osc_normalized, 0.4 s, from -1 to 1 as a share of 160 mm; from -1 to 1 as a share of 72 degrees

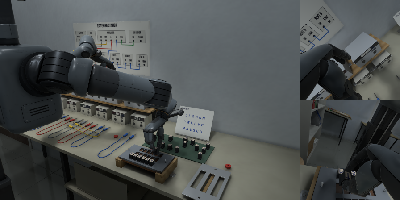R 449 -271 107, -28 -24 -93, -94 25 22, 6, tips 16 30 123, 25 61 125, 6 44 67, -13 41 60. L 583 169 345, 0 0 -100, -100 0 0, 96, tips 17 13 122, 29 -106 123, 6 -107 125, -18 -107 121. Base. Camera -225 -776 607, 75 59 -31, 61 -79 -1

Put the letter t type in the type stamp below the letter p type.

[-0.009, 0.004, -0.083, -0.004, -0.023, -0.016, 1.00, 0.000, 0.000, 0.000, 0.000, 0.000, 0.000, 0.000, 0.000, 0.000, 0.000, 0.000, 0.000, 0.000, 0.000, 0.000, 0.000, 0.000, 0.000, -1.00, 0.000, 0.000, 0.000, 0.000, 0.000, 0.000, 0.000, 0.000, 0.000, 0.000, 0.000, 0.000, 0.000, 0.000, 0.000]
